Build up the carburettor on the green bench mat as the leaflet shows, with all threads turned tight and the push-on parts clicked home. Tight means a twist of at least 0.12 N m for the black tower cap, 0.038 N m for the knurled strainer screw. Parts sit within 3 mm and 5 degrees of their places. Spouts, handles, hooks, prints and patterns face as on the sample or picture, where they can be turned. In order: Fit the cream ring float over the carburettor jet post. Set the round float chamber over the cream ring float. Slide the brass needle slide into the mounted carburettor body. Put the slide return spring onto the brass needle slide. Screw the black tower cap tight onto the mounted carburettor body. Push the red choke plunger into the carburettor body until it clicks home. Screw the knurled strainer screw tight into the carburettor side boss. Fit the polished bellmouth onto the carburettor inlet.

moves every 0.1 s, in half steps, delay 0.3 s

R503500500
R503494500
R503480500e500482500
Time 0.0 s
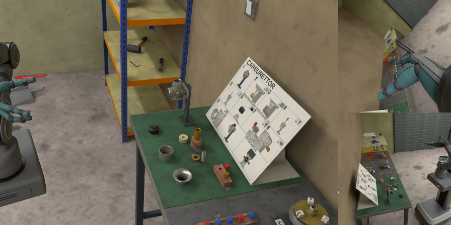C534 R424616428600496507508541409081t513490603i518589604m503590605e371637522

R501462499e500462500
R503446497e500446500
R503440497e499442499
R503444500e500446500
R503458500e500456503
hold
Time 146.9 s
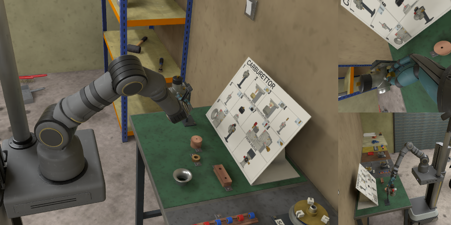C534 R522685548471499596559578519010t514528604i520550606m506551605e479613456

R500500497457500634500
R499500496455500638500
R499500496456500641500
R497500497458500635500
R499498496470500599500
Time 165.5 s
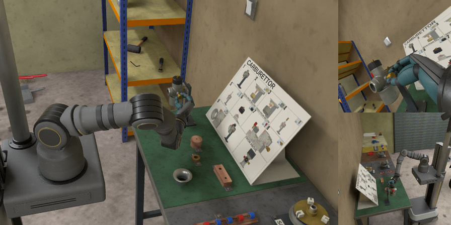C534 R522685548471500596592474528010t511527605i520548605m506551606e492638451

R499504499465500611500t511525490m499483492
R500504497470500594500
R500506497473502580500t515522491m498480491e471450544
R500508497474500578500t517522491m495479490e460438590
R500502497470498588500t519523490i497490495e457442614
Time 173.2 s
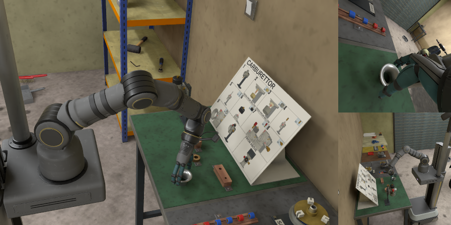C534 R524717473500600500448500415080t513493604i520585605m506585605e486624456

Rt500505500i500496500m500495500
Rt499505500i500495500m500495500
Rt499505500m500495500
Rt500505500i500496500m500495500
Rt500505500i500495500m500495500
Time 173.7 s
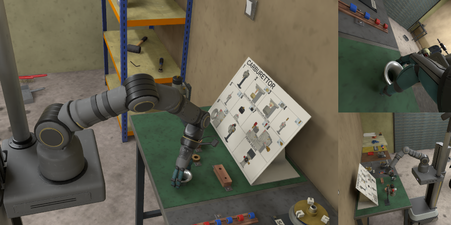C534 R524721473500600501448501415067t513499605i520579605m506579605e488627456

Rt500505500m500495500
Rt500501500i500495500m500495500
Rt500499500i500501500m500495500
Rm500495500
Rm500495500
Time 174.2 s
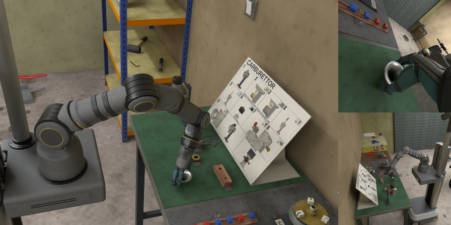C534 R524721473500600501448501415055t513505604i520573605m505572605e488627456

Rm500495500
Rm500495500
Rm500495500
Rt500508500i500496500m500497499
Rt501525497i499489499m500491497
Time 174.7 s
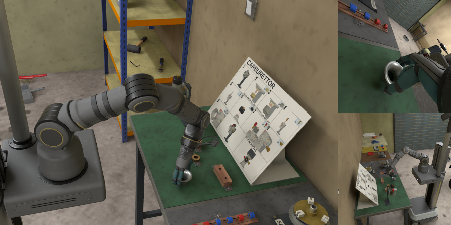C534 R524721473500600501448501415053t513504604i520574605m505565605e488627456

Rt503539491i499481498m499485494
R501490499t503539490i499481498m499481493
R501482499t503537489i498478497m499476491
R501482499t502534490m500475491
R499488499
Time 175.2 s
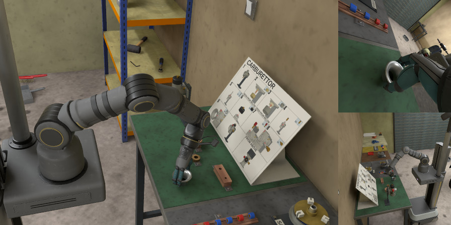C534 R524721473500600501448501415041t513513603i520570605m505564605e488627456

hold
Rt502531491i498481497m500477491
Rt501524495i498485499m499481493
R500498500500500497500i498486499
R497486506500496489500
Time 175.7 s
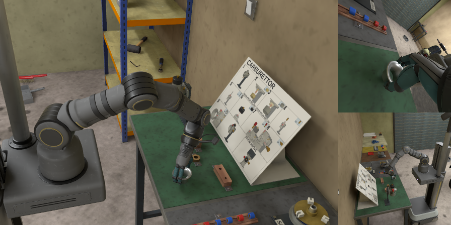C534 R524718473500600501448501415039t513514603i520569605m505563605e487625456

R492472517500494477500
R482460538499490466500
R473456560499488458500
R465456583499486455500
R459458600498486453500
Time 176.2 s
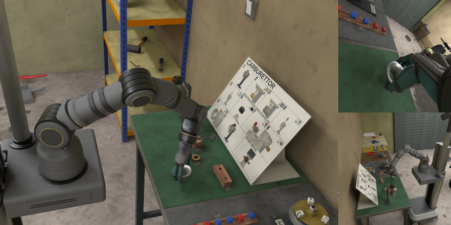C534 R524716474508600501450504414040t513513603i520568605m504562605e485622456

R455458612498486453500t500524496
R451460620499488452500
R450462624501488453500
R448462625501486453500
R451464625499486455500t501527494m501481493
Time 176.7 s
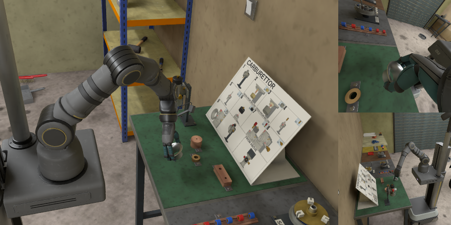C534 R517706493540592502463518409040t513513603i520568605m504562605e476611464

R454464625499486452500t501531492i498484498m501480492
R458466621499486452500t502535490i498482497m501478491
R462468617499486452500t502536490i498481497m500477490
R466470609501486453500t502532492i498483498m499478491
R470470602501486453500t501525495i498487499m499482493
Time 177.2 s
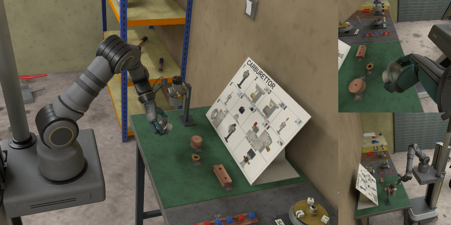C534 R508698520568573507480528406039t512513603i520568605m505562605e468610480

R479470594501486453500i498488499
R486472584499486452500t502527495i498486499m501481493
R494474572499486452500t502526495i498487499
R501476562499486452500t502529494i498485498m500480492
R509476551499486452500t502528494m499481492
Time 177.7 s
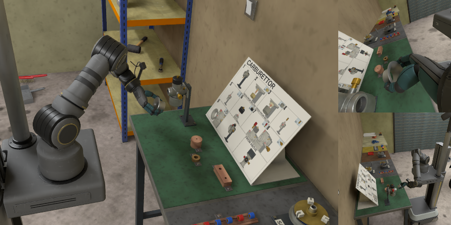C534 R502691543588546514499531405039t512513603i520567605m505562605e462618497

R516478538499486455500t503529494m499480492
R514484522501490467500t503528494i498486498m499481492
Rt502525495i498488499m500482493
hold
hold
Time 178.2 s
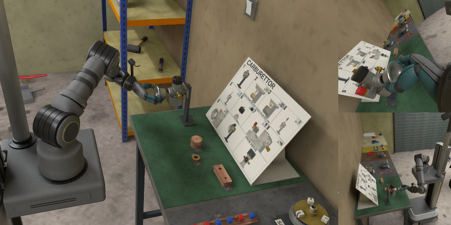C534 R503685555596515523518527405039t512513603i521567604m505562605e455627507

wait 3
R503500497
hold
hold
R503502497499504501500
R504504499499506501500
R507504498t503525496i497487499
R510502501
